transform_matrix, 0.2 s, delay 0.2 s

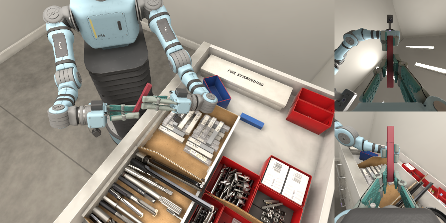R 555 51 233, 3 98 -21, 91 6 40, 15. L 537 102 267, -5 -96 29, 92 7 39, 15. Camera 954 93 839, -53 10 -84, 21 98 -1
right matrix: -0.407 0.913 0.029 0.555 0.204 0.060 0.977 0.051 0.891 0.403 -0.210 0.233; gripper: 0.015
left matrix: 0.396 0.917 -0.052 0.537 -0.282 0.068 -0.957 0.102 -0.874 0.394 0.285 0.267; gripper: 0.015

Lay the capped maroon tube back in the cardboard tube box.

right gripper: 0.042
left matrix: 0.397 0.916 -0.050 0.537 -0.278 0.068 -0.958 0.103 -0.875 0.394 0.282 0.267; gripper: 0.000
